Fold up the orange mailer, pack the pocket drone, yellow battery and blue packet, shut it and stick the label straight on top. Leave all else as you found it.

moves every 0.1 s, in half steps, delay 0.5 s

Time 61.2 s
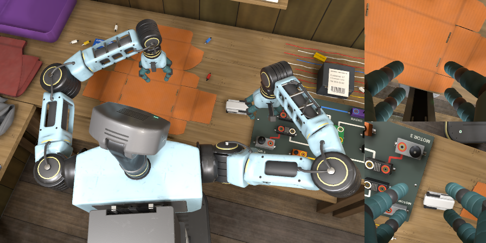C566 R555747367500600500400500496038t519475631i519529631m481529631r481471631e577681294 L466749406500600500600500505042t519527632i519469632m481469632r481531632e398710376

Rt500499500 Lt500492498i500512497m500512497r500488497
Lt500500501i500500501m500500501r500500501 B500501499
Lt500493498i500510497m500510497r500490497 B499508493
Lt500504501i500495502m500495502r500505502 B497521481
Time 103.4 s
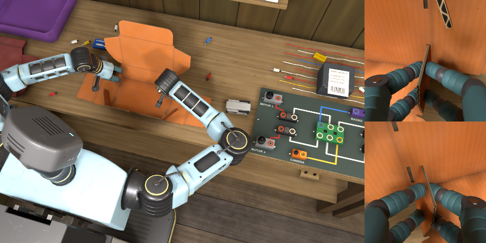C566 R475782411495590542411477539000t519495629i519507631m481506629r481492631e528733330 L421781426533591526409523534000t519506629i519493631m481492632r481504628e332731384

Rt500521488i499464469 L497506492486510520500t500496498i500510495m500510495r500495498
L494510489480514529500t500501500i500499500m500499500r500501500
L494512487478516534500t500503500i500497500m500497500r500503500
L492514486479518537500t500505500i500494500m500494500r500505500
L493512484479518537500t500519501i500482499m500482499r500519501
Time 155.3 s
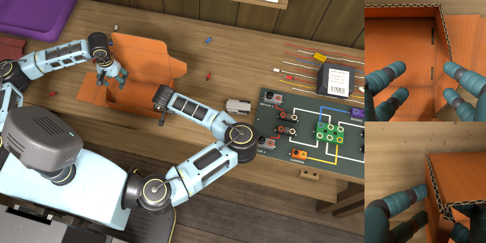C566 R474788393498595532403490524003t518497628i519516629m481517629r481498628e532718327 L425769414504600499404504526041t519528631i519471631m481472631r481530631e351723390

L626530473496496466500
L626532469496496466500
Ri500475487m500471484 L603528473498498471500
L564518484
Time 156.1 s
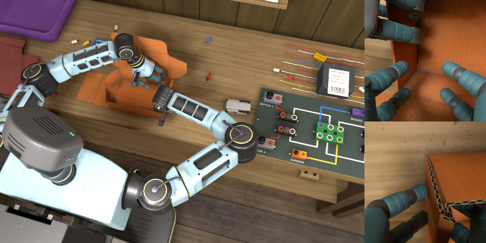C566 R474788393498595532403490524003t518497628i519516629m481517629r481498628e532718327 L464772410536593493410537523037t519527631i519474631m481474631r481527631e371728389

L496502499
L494508498
L492514499
R498506499 L492516499
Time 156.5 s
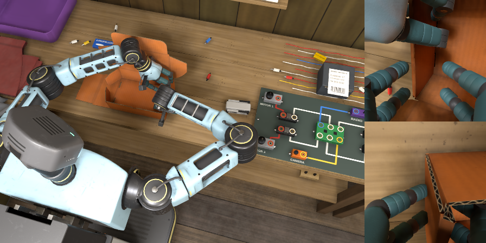C566 R474788393498595532403490524003t518497628i519516629m481517629r481498628e532718327 L470773409541591493412542522037t519527631i519474631m481473631r481527631e375730388

R498508499 L494518498
R498510499 L496518499
R498514499 L498522499
L498522499
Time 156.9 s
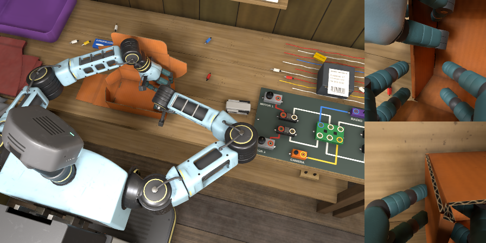C566 R474788393498595532403490524003t518497628i519516629m481517629r481498628e532718327 L470774409542591493412542522037t519527631i519474631m481473631r481527631e374731388

L500526500
hold
Li500504501m500503500
Rt500516491m500471483 Lm500505500
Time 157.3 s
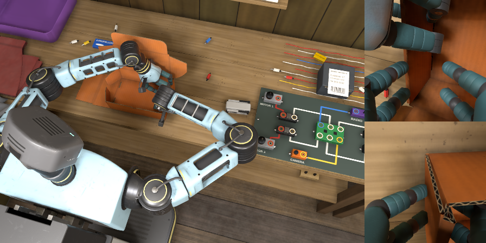C566 R474788393498595533403490524003t518497628i519516629m481517629r481498628e532718327 L469776409542590493412542522038t519527631i519473631m481473631r481527631e374732388

Li500507501
Rt500518489i500473485m500471484 Li500509500m500507500
Li500510499m500508500
Li500511499m500509500
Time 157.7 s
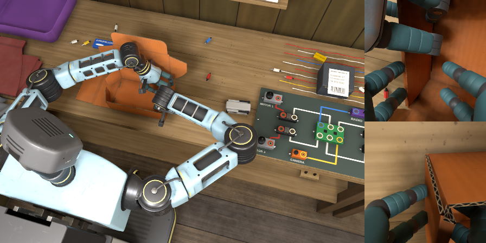C566 R474788393498594533403490524003t518497628i519516629m481517629r481498628e532718327 L470778408543590493413544522042t519527631i519469631m481469631r481527631e374733387

Li500512498m500511499
R498512499t500513493i500480490m500478490r500521486 L496502500500500504500i500513498m500512499
R498508499t500510495i500485493m500484493r500516490 L497488501501500509500i500514498m500513499
Rt500507497i500489496m500488495r500512493 L497474501504500517500i500515498m500513498
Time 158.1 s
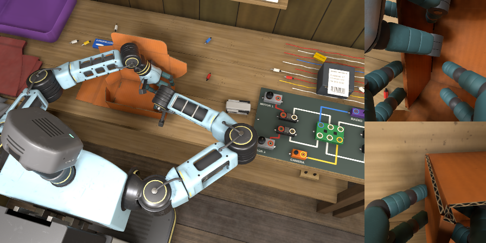C566 R474788393498594533403490524003t518497628i519516629m481517629r481498628e532718328 L470778408543590493413544522044t519527631i519467632m481468631r481527631e374734387

Rt500505498i500492497m500490496r500509495 L495464502505500526500i500514497m500512498
R501506498t500504499i500494498m500492498r500507497 L491462501507500531500m500510498
Rt500503499i500495499m500493498r500505498 L492470499508500535500m500503499
Rt500502499i500496499m500495499r500504498 L494482500509500533500i500497501m500495501
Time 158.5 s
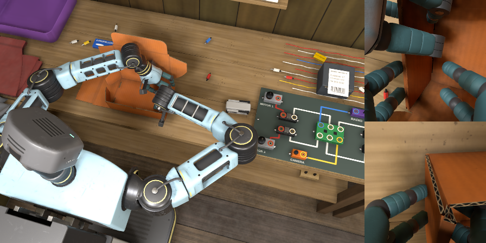C566 R474788393498594533403490524003t518497628i519517629m481518629r481498627e532718327 L470778408542590493412543522041t519527631i519469632m481470632r481527631e375733387

Ri500497499 L496492499508500529500i500492502m500493501
Rt500501500r500503499 L498498499505500519500i500491502m500493501
R498506499r500502499
Rm500495499r500502500 Li500497500
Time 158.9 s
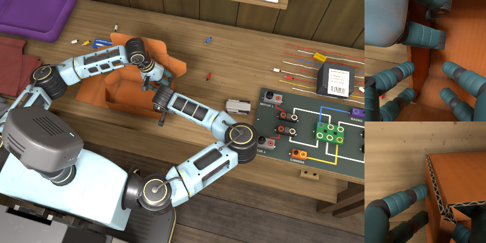C566 R474788393498595532403490524005t518497628i519518629m481519629r481498628e532718327 L469773409530595496407530523029t519527631i519482630m481481630r481527631e379728387

Ri500497500r500502500
Ri500498500m500496499
hold
hold
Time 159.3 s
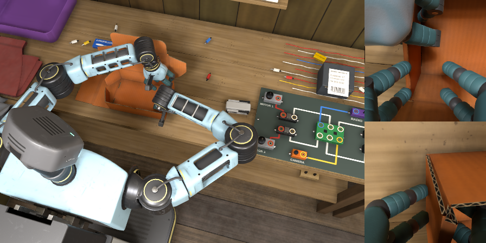C566 R474788393498595532403490524006t518496628i519519629m481519629r481498628e532718327 L469772409515599500404515524036t519527631i519475631m481474631r481527631e387723385

hold
L496500499
L494500500
hold
L496498499
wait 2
L496504499
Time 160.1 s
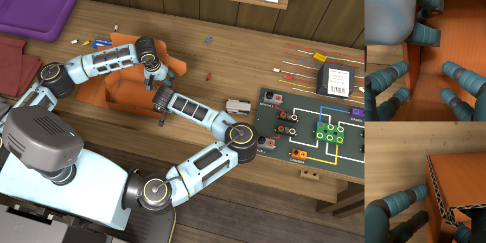C566 R474789393498595532403490524006t518496629i519519629m481519629r481497628e532718327 L469772409514599500404514524038t519527631i519473631m481473631r481527631e388722385

L496510500
L496514500
L496514499
L496516499
L496518499
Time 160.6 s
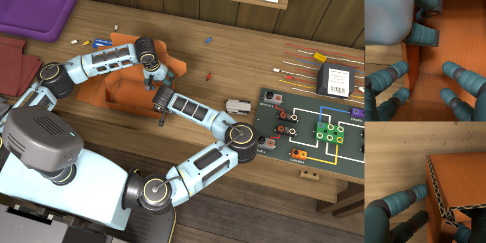C566 R474789393498595532403490524006t518496629i519519629m481519629r481497629e532718327 L468772409514599500404514524038t519527631i519473631m481473631r481527631e388722385

L496524499
L498526499i500500501
L498526499
Li500500502
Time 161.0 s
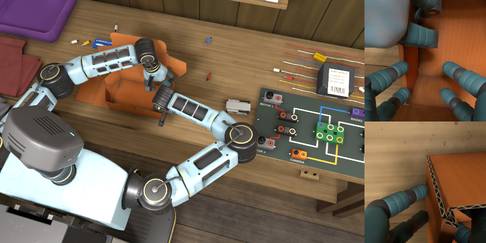C566 R474789393498595532403490524006t518496629i519519629m481519629r481497629e532718327 L468774409515599500404514524038t519527631i519473631m481473631r481527631e387723385

hold
hold
Li500500503
Rr500503498
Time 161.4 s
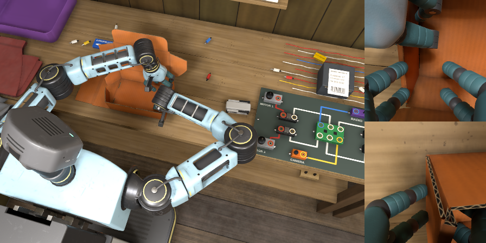C566 R474789393499595532403490524006t518496629i519519629m481519629r481497629e531718328 L468774409516599499404516524038t519527631i519473630m481473631r481527631e387724385

L498528499
L498530499i500500503
L498532499
L498534499i500500504
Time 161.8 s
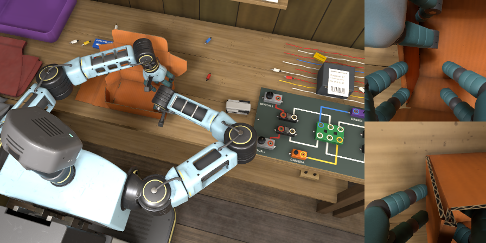C566 R474789393499595532403490524006t518496629i519519629m481519629r481497629e531719328 L468775409517598499404517524038t519527631i519473630m481473631r481527631e387724385

Lm500500501
hold
Rm500497499
hold
